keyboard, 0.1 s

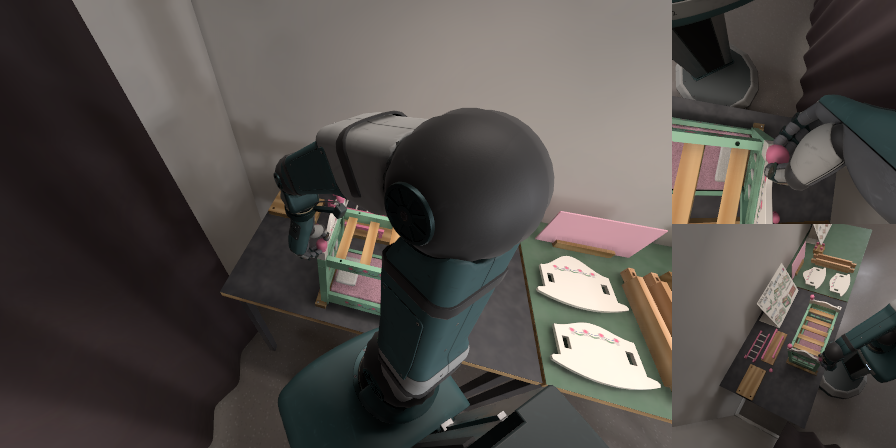R -37 558 401, 44 80 41, -58 60 -54, 22, tips 14 28 124, 21 65 125, 4 65 125. Base. Camera 895, 0 77 64, 100 0 0

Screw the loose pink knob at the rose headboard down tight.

> w1 e12 x15
